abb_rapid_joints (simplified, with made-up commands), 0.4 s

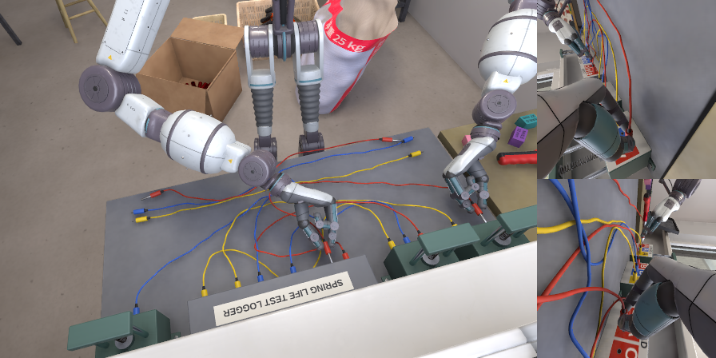R joints 48 39 -72 104 4 -16 -26, 635 37 53, 85 17 -50, -17 98 6, 0, tips 21 44 153, 24 73 156, 9 56 79. L joints 2 72 -26 108 -37 -1 15, 567 444 54, 84 23 -49, -17 97 16, 1, tips 21 -44 152, 24 -74 155, 9 -56 79. Torso joints 530. Camera 966 -82 828, -57 -1 -82, 6 100 -6
T_ROB_R: MoveAbsJ [47.7,38.8,-72.2,104.2,3.7,-15.5,-25.6], v10, fine, tool0;
T_ROB_R: g_MoveTo 0.2;
T_ROB_R: Set_thumb [20.9,43.9,153.1];
T_ROB_R: Set_index [23.9,72.9,155.6];
T_ROB_R: Set_middle [9.0,56.1,78.5];
T_ROB_L: MoveAbsJ [2.4,71.5,-26.5,107.6,-36.7,-1.1,15.3], v10, fine, tool0;
T_ROB_L: g_MoveTo 0.7;
T_ROB_L: Set_thumb [20.9,-43.8,152.3];
T_ROB_L: Set_index [23.9,-73.9,154.6];
T_ROB_L: Set_middle [9.1,-56.0,79.0];
Set_torso [530.4];

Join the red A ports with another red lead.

T_ROB_R: MoveAbsJ [47.9,38.9,-72.1,103.3,3.1,-13.7,-26.1], v20, fine, tool0;
T_ROB_R: g_MoveTo 0.6;
T_ROB_R: Set_thumb [22.6,51.3,151.0];
T_ROB_R: Set_index [25.0,65.5,153.4];
T_ROB_R: Set_middle [9.0,55.3,79.4];
T_ROB_L: MoveAbsJ [2.4,71.0,-26.2,107.3,-36.8,-1.7,15.1], v10, fine, tool0;
T_ROB_L: g_MoveTo 0.4;
T_ROB_L: Set_thumb [21.0,-47.5,151.2];
T_ROB_L: Set_index [24.3,-69.5,153.4];
T_ROB_L: Set_middle [9.1,-56.0,79.3];
